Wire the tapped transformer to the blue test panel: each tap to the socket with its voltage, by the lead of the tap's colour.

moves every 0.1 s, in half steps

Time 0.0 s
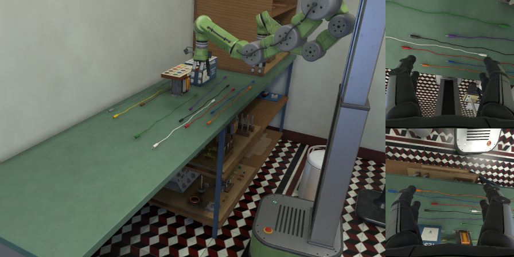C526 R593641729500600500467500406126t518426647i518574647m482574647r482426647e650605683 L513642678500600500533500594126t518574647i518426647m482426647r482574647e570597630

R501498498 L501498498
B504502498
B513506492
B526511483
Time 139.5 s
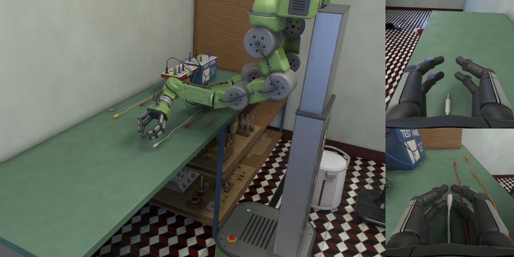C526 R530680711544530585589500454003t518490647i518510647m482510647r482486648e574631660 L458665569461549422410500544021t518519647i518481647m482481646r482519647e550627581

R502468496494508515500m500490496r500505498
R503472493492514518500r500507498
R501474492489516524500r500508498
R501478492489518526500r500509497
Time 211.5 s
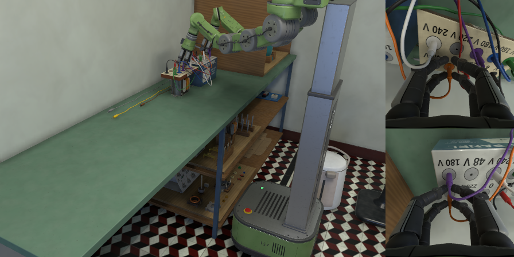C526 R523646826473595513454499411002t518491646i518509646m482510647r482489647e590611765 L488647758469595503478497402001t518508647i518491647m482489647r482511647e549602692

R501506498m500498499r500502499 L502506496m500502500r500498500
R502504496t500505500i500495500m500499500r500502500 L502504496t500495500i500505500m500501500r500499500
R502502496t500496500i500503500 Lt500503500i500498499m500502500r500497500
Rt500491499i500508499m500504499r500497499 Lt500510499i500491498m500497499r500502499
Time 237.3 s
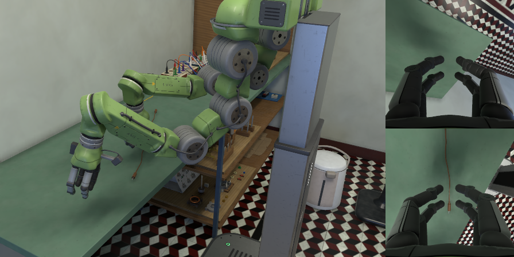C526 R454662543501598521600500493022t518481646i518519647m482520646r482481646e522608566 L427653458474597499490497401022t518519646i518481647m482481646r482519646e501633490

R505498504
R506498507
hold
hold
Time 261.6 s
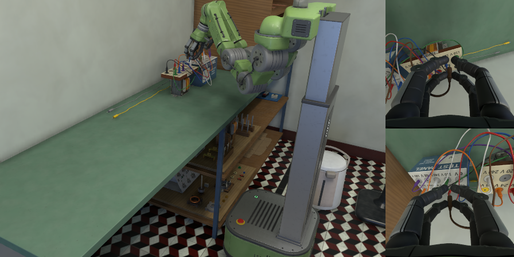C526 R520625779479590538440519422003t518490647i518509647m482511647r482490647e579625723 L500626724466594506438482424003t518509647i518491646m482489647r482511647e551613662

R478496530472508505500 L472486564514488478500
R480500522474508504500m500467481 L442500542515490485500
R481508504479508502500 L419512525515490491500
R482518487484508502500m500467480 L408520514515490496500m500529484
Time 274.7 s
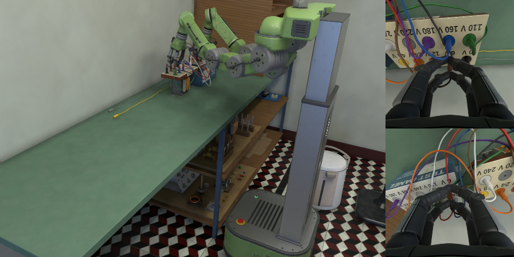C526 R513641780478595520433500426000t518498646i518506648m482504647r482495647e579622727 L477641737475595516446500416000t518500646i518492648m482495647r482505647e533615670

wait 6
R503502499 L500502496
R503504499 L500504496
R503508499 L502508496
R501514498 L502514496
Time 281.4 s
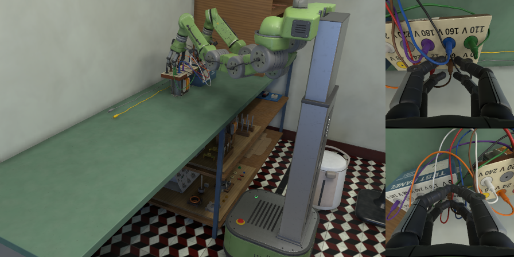C526 R514642780478596520433500426000t518498646i518506647m482504647r482495647e580623727 L477644737475596516446500416014t518515646i518485647m482485646r482515647e533616670

R499506497m500448444r500552446
R501510498t500540466m500448444
R501516498t500539466r500552446
R501522498
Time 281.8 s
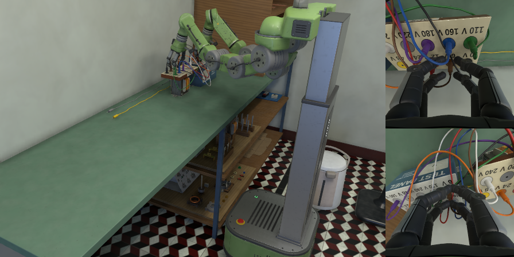C526 R514642780477595521433500426000t518498645i518507647m482504647r482495646e580623727 L477644737475595516446500416014t518515646i518485647m482485646r482515647e533616670

R501528498
R501532498
R500536500
R500542500
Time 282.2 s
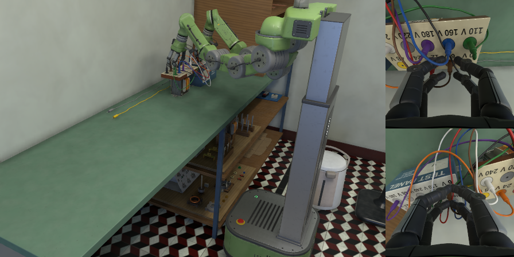C526 R514642780476594522433500426000t518498645i518507647m482504647r482494646e580625727 L477644737475595516446500416014t518515646i518485647m482485646r482515647e533616670

R500544500
hold
hold
hold
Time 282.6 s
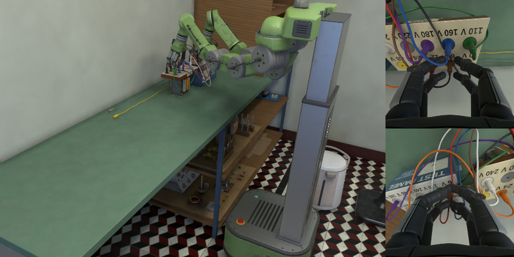C526 R514643780475594523433500426000t518498645i518507647m482504646r482494646e580626727 L477644737475595516446500416014t518515646i518485647m482485646r482515647e533616670

R500540500
hold
hold
hold
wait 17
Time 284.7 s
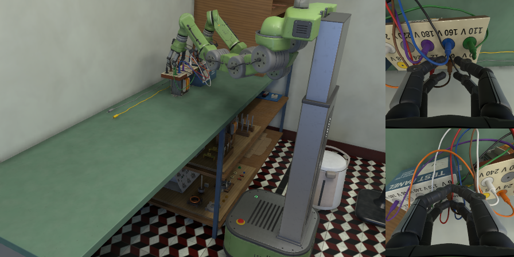C526 R514643780475594523433500426000t518498645i518507647m482504646r482494646e580626727 L477643737475595516446500416014t518515646i518485647m482485646r482515647e533616670

hold
hold
hold
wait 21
R501530498
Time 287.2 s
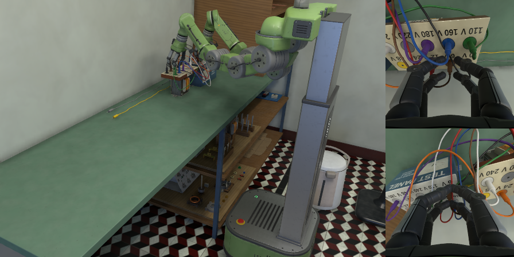C526 R514643780475594523433500426000t518498645i518507647m482504646r482494646e580626727 L477643737475595516446500416014t518515646i518485647m482485646r482515647e533616670

R501520498
R501512498
R501506498t500538467i500446445m500448446r500552447
R501504498t500529478i500455462m500457463r500543464
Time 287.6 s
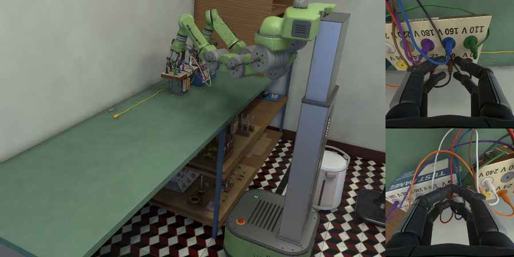C526 R514642780477595521433500426000t518498645i518507647m482504647r482495646e580624727 L477644737475596516446500416014t518515646i518485647m482485646r482515647e533616670

Rt500506494i500482488m500484489r500517489
Rt500489500i500505498m500508499r500493499
Rt500488501i500509499m500512500r500489500
Rm500513501r500488502
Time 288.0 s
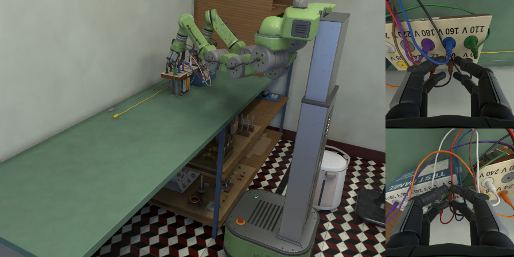C526 R514643780478596520433500426006t518488646i518511645m482511646r482488645e580624727 L477644737475596516446500416014t518515646i518485647m482485646r482515647e533616670

Ri500507502m500512502r500491502
Ri500503501m500505501r500497501
R502496496r500501500 L502494495
R502486495 L505476493
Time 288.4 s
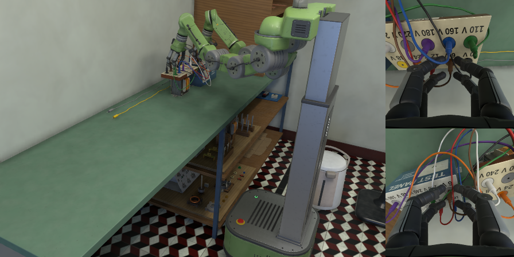C526 R514643780478596520433500426014t518485647i518515647m482518647r482484647e579624727 L477643737475596516446500416014t518515646i518485647m482485646r482515647e533616670

R502474495t500496500i500503500m500503500r500498500 L508454492t500503500i500497500m500497500r500503500
R505468493i500504500 L510436491t500504500i500496500m500496500r500504500
R508466492m500501500 L514430489500502500500t500503500i500497500r500503500e498462505
R508462492 L517438481497504501500t500503500i500497500m500496500r500503500e497474507
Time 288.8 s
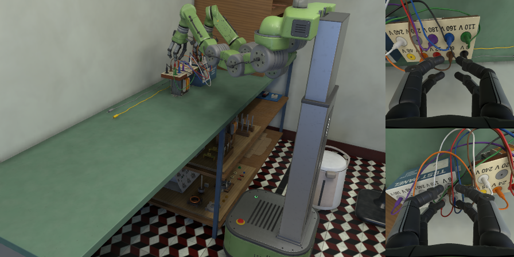C526 R515637779478596520433500426021t518481647i518518647m482520647r482481647e579620727 L479630736475595516446500416021t518519646i518482647m482482646r482519647e533610671

R508460492 L517452472495508502500m500498500
R508460492 L513482460488516503500
R508460492 L513508447482522505500
R512466492499500502500 L514530438479526508500
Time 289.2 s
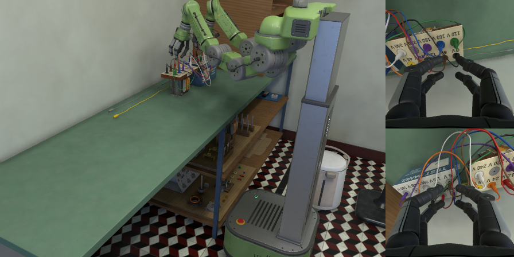C526 R516630778478596520433500426022t518481647i518519647m482519647r482481647e580614727 L481627729474596511438492422024t518520646i518480647m482480646r482520647e534611669

R518472495501498503500 L514536434478530510500
R528486497502498505500 L515540432476532509500
R532498501501496507500 L515540432476530509500
R540512504500494509500e537526495 L515540432476530509500
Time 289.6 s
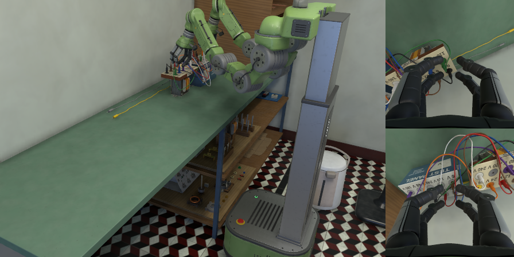C526 R521627779473594520435497424022t518481647i518519647m482519647r482481647e584614726 L484636714467595503422475442024t518520646i518480647m482480646r482520647e540619661

R545522507501494512500 L514540434475530511500
R550528507503494512500 L512540433475530511500
R551532509503494512500 L513542436476530509500
R551532509503494512500 L511540435478530510500
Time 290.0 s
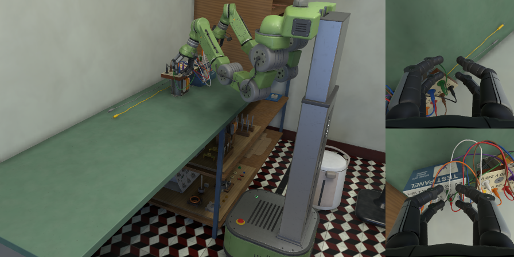C526 R531633781464591520438493422022t518481647i518519647m482519647r482481647e593623725 L486644701460592496415461465024t518520646i518480647m482480646r482520647e547628652

R548532510501494512500 L512538439478528510500
R531520505501496507500 L507524459484518506500
hold
hold
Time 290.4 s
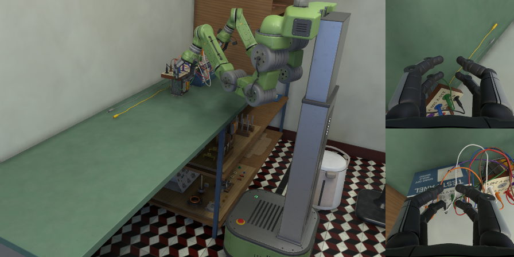C526 R536636782459589520441491420022t518481647i518519647m482519647r482481647e599630724 L487648694456589493413455478024t518520646i518480647m482480646r482520647e551634645

hold
Le513462480
hold
hold
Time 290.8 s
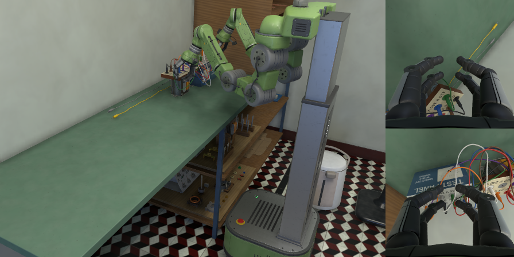C526 R536636782459589520441491420022t518481647i518519647m482519647r482481647e599630724 L487648694456590492413455478024t518520646i518480647m482480646r482520647e551634645

R523514502501496507500 L508516473492512503500
R542528508501494512500 L509532449483526508500e531532455
R552534510502494514500 L512538438478530510500
R552530510503494512500 L508532438478530510500
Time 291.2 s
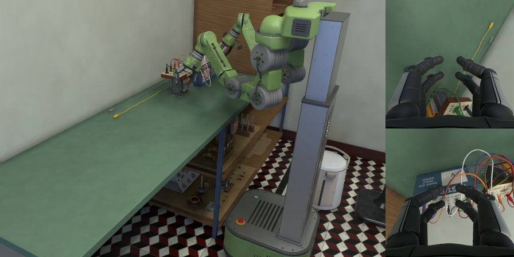C526 R544641784452585520444488418022t518481647i518519647m482519647r482481647e605637723 L489654685450586490414450499024t518520646i518480647m482480646r482520647e556639638

R551534509503492512500 L491530446477528507500
R548536510503492512500 L470526454473526506500
R548536510501494513500 L446518465470524504500
R550534511501494512500 L430510471470524504500
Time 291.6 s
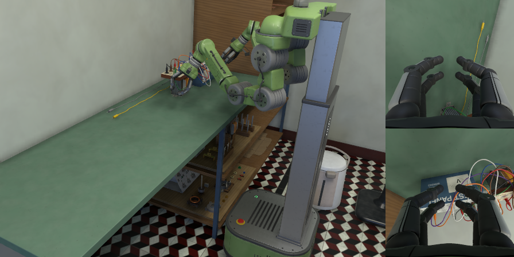C526 R554649787443580518450484415022t518481647i518519647m482519647r482481647e613645720 L481659676444582484418449525024t518520646i518480647m482480646r482520647e558644632

R549530513504496511500 L421504476470522504500
R547526512506498511500 L419504475469522506500
R543520512507502510500 L418506477467522505500
R539514515508506506500 L418506477468522503500
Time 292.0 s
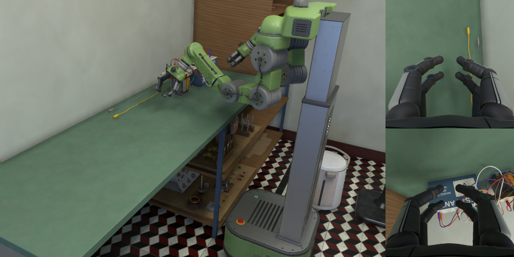C526 R563654790437575522451484414022t518481647i518519647m482519647r482481647e618653717 L463660671439575475425456549024t518520646i518480647m482480646r482520647e551643635

R536506518510510502500 L418504477470522504500
R534504517511514500500 L418504477470522504500
R532500516512516499500 L418506477470522504500
R531498518512516499500 L418506477469522506500
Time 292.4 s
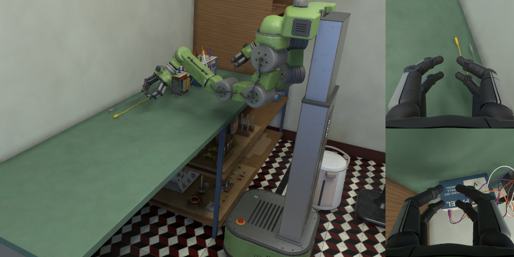C526 R570655794440572534443491418022t518481647i518519647m482519647r482481647e620660717 L446661667434568469435468569024t518520646i518480647m482480646r482520647e544641637

R530496520513516499500 L420506478469524506500
R530498520513518499500 L420506478470524504500
R530498520513518499500 L420506478470524504500
R529498519512518499500 L420508478470522504500
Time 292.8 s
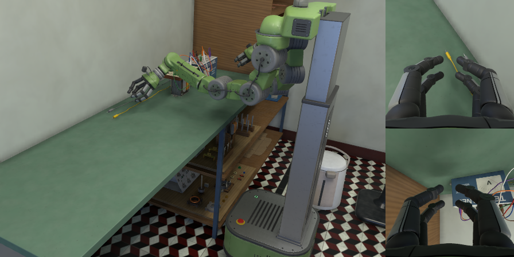C526 R577655799445569547434498425022t518481647i518519647m482519647r482481647e621663714 L429663663427559466448484584024t518520646i518480647m482480646r482520647e536640638

R529496519513516499500 L422508479470522504500
R529498519513516499500 L424508479472520503500
R530498520511516500500 L434510482481516504500
R530498520511516500500 L445516482488512503500
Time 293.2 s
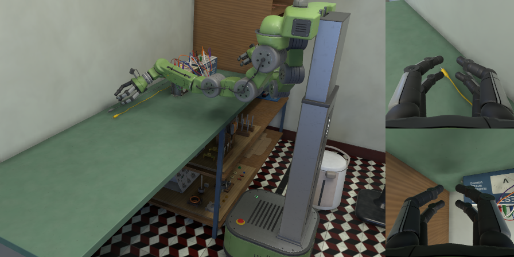C526 R582654804450565557426503432022t518481647i518519647m482519647r482481647e622665712 L415665659422552465458498591024t518520646i518480647m482480646r482520647e528638638

R530498520511514500500 L464532486
R528498517509510500500 L482542492499502502500
R517498510504506500500 L495532498
hold
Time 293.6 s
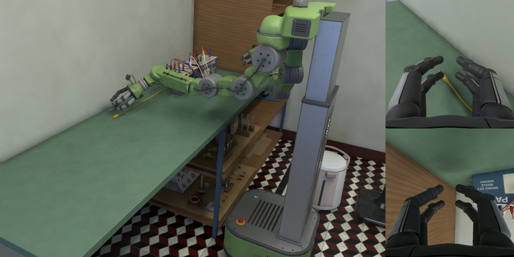C526 R587654808455562565421507439022t518481647i518519647m482519647r482481647e623668711 L410672658421550466460500592024t518520646i518480647m482480646r482520647e525638638

hold
L502498496
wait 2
L501498498
L499498497
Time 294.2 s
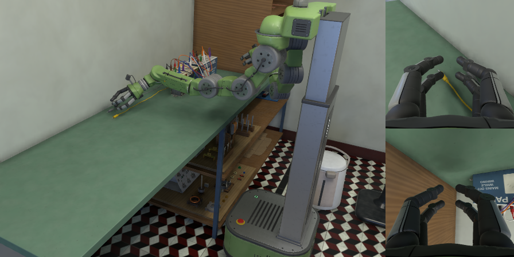C526 R587654808455562565421507439022t518481647i518519647m482519647r482481647e623668711 L410672658420550466461500592024t518520646i518480647m482480646r482520647e525638638

hold
L501498498
hold
hold
Re498508510 L505516498e497496501
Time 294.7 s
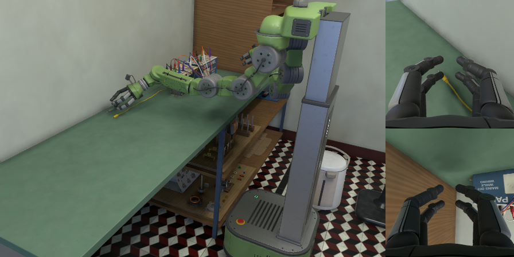C526 R587654808455562565421507439022t518481647i518519647m482519647r482481647e623668711 L409672658420550466460500592024t518520646i518480647m482480646r482520647e525638638

L508534497
L508540497
L505532498
L503526497
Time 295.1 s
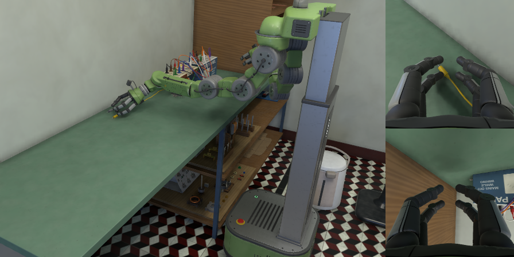C526 R587654808455562565421507439022t518481647i518519647m482519647r482481647e623669712 L411680658420550466460500592024t518520646i518480647m482480646r482520647e526639638

L503520497
L501510498
hold
hold
Lt500498500i500503500m500502500r500497500
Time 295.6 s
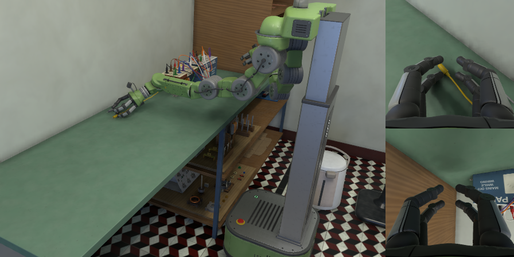C526 R587654808455562565421507439022t518481647i518519647m482519647r482481647e623669712 L411682658420550466461500592024t518520646i518480647m482480646r482520647e525640638

Lt500492500i500505500m500508500r500495500
Lt500496500i500505500m500506500
Lt500496500i500505500r500494500
Lt500496500i500505500m500505500r500494500
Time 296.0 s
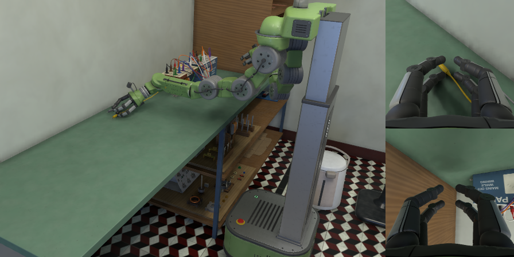C526 R587654808455562565421507439022t518481647i518519647m482519647r482481647e623669712 L411682658420550466461500592014t518515646i518485647m482485647r482516647e525640638

Lt500499500i500502499m500501499r500498499
Lt500496499i500507498m500507498r500492497
Lt500493497i500510496m500510496r500488495
Lm500510497
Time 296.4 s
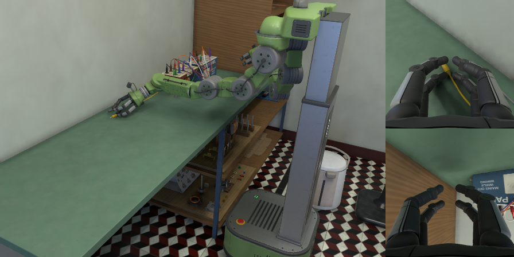C526 R587654808455562565421507439022t518481647i518519647m482519647r482481647e623669712 L411682658420550466461500592003t518510645i518491645m482490645r482511645e525640638

Lt500496499i500505498m500506498r500493498
L502500496
L497500488
L492500474i500503499m500505498
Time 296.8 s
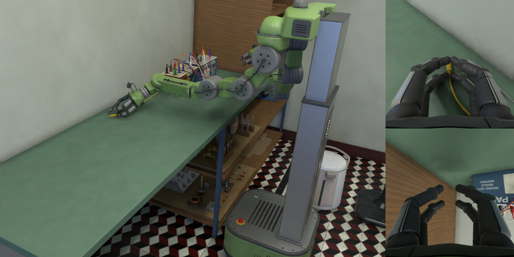C526 R587654808455562565421507439022t518481647i518519647m482519647r482481647e623669712 L410682657420550466461500592000t518508645i518494644m482492645r482508645e525640638

L493500456500498500500t500503502i500495503m500497502r500503502
L499500438t500501502i500497503m500496502r500504502
L514500425501494498500t500498501i500500502
L529500414501490498500t500496501i500504501
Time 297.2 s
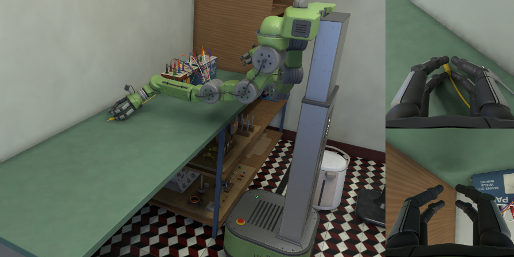C526 R587654808455562565421507439022t518481647i518519647m482519647r482481647e623669712 L410682646421550465459500591001t518509647i518491647m482489646r482512647e528644632

L541502407501488498500t500495500i500505500
L549502404501486498500t500495500i500506500
Re500498500 L552502403502484496500t500493499i500507499e545534459
L552502403500484496500t500495498i500507497m500505499r500494498
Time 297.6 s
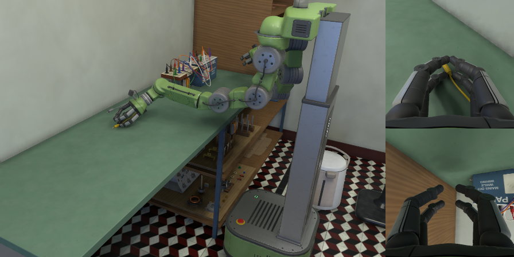C526 R587654808455562565421507439022t518481647i518519647m482519647r482481647e623669712 L420682627425552459451499587000t518506648i518493648m482488646r482514647e537650622

L551502405499482497500t500491495i500513493m500511496r500488495
L551502405501480498500t500490495i500515493m500512496r500486495
L551500409501474498500t500491496i500513494m500508497r500490497
L551500411501468498500t500492497i500512495m500506498r500492498
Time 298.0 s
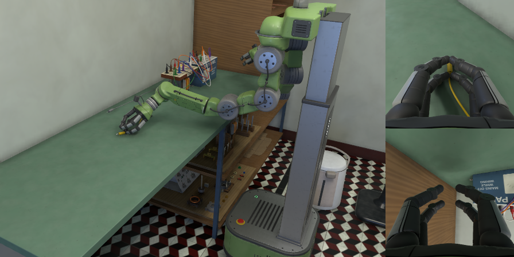C526 R587654807455562565421507439022t518481647i518519647m482519647r482481647e623669712 L430682608433554449440499580000t518505647i518494648m482493646r482509646e545654615

L551500415501464498500
L550502417501460498500
L549502419501458498500t500492496
L549502419501458498500
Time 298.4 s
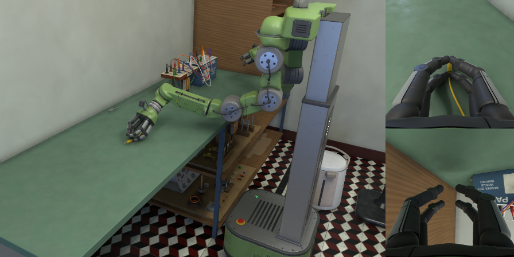C526 R587654808455562565421507439022t518481647i518519647m482519647r482481647e622669712 L441682590449555434421499561000t518505648i518493648m482493646r482509646e547654612

L548502421501458498500
L549502419501458498500
L550502417501458498500
L550502417501460498500
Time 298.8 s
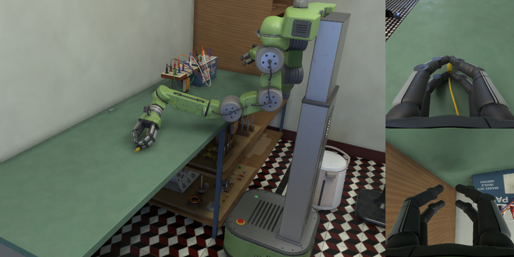C526 R587654808455562565421507439022t518481647i518519647m482519647r482481647e622669712 L451682574470556423407499536000t518505647i518493648m482493646r482509646e546653610

L549502419501460498500
L546502420501460498500
L540502426501466498500
L528502432501476498500
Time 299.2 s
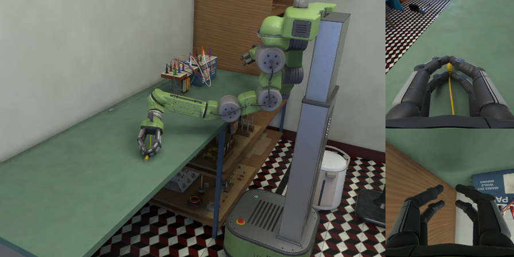C526 R587654808455562565421507439022t518481647i518519647m482519647r482481647e622669712 L461682558491557418401499510000t518505647i518493648m482493646r482509646e543652606

L517502437501486498500
L507502449
L501502468t500497497i500507496m500502498r500497498
L500502485t500507499i500496498m500494500r500505500
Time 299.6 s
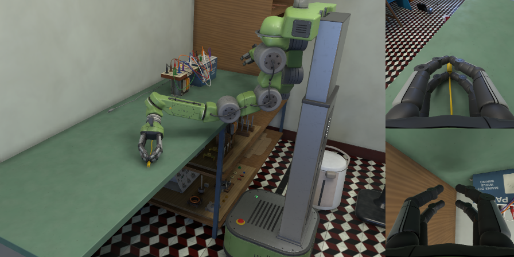C526 R587654807455562565421507439022t518481647i518519647m482519647r482481647e622669712 L463682548497557418400500504000t518505647i518494648m482492646r482509646e542652603

Lt500513500i500488499m500489501r500510501
Lt500512500i500487500m500489501r500511501
Lm500489501r500511501
Lm500491501r500509501
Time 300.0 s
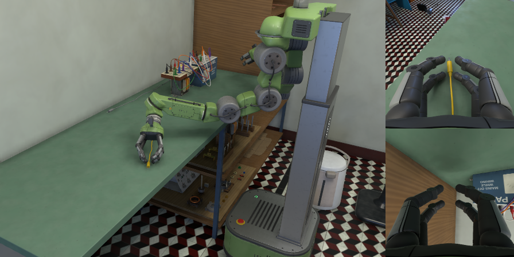C526 R587654807455562565421507439022t518481647i518519647m482519647r482481647e622669712 L463682548497557418400500504019t518518647i518482647m482483646r482517646e542652602

Lm500493501r500507501
L500498500
L501482503m500496501r500504501
L501460507
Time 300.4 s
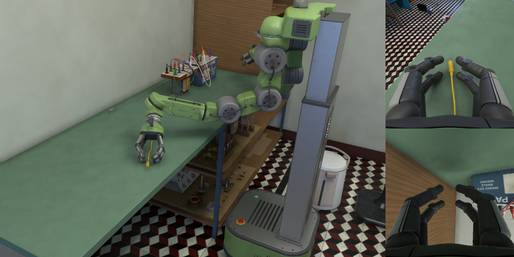C526 R587654807455562565421507439022t518481647i518519647m482519647r482481647e622669712 L463681548497557418400500504022t518518647i518481647m482477647r482523647e542651603

L500438515m500502500r500498500
L501426522m500504500r500496500
L502416529
L502418534
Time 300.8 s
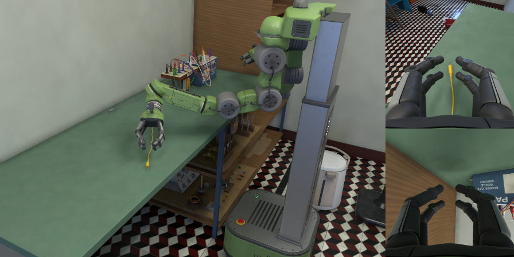C526 R587654807455562565421507439022t518481647i518519647m482519647r482481647e622669712 L463669551496557418400500505022t518519647i518481647m482479647r482521647e541646604

L501446522
L501478507
hold
hold
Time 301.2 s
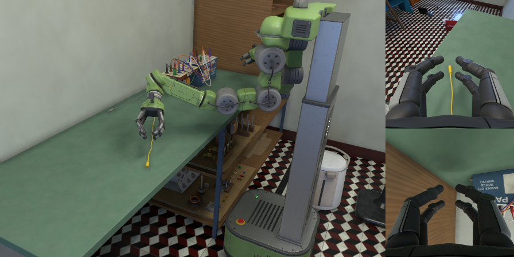C526 R587654807455562565421507439022t518481647i518519647m482519647r482481647e622669712 L463659555496557418400500505022t518519647i518481647m482481647r482519647e540643605

hold
hold
L502500501
hold
hold
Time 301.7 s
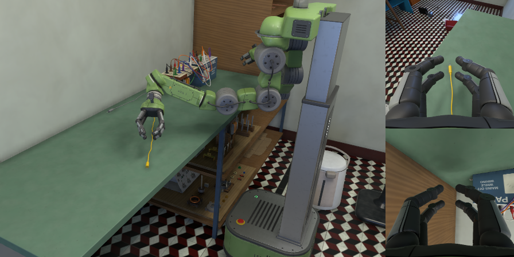C526 R587654807455562565421507439022t518481647i518519647m482519647r482481647e622669712 L463660555497557418400500504022t518519647i518481647m482481647r482519647e540643605

L503500499
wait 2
B500504500
B500514500
B500528500
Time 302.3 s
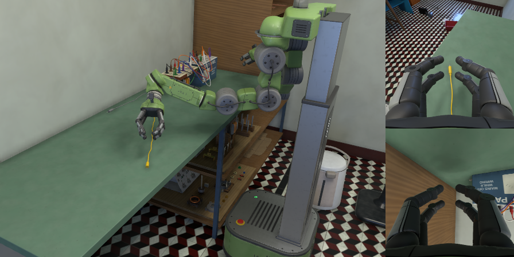C526 R587655807455562564421507439022t518481647i518519647m482519647r482481647e622669710 L463659554496557418400500504022t518519647i518481647m482481647r482519647e539643603

B500542500
B499554500
B499560500
B499560500
